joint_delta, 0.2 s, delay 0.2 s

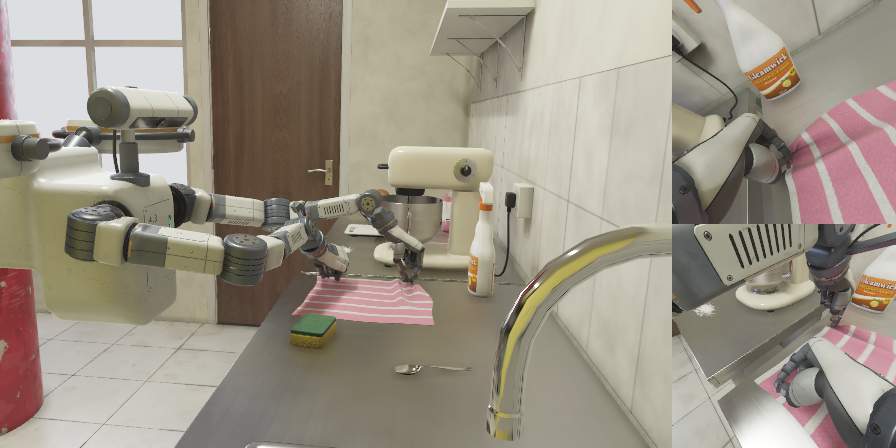R joints 79 -8 -86 74 -120 45 -106, 417 285 928, -26 52 -82, 89 45 0, 0, tips 16 42 122, 17 53 124, 6 45 62, -10 43 56, -22 42 51. L joints 73 41 -54 57 62 -66 18, 630 298 926, 0 -13 -99, -99 -11 1, 0, tips 15 -42 122, 17 -54 124, 7 -45 63, -10 -43 56, -22 -42 51. Torso joints 519. Camera 610 -1075 1333, -12 97 -19, 99 13 2

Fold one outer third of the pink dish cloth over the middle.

R534515493518530500509500t499498502i500501502m500498512r500498510l501497509 L520496500511496474513500t504476488i506527486m500500501r499500500l501501500
